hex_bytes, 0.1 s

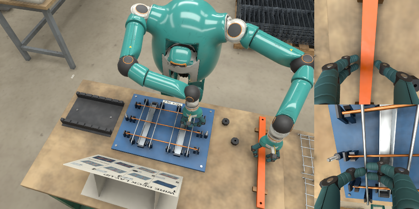R 139 1001 567, 10 99 -8, -96 12 26, 0, tips 0 -10 130, 12 7 131, -12 7 130. L 444 1022 410, -4 99 -15, -96 0 26, 36, tips 0 27 145, 12 -26 147, -12 -26 147. Base. Camera 1045, -3 82 57, 100 4 0

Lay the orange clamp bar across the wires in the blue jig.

7FE7FB81D800800800FF58008008008008008008008008007FB800809800800800CBC8008437F48007B97F48007B97F4800800800
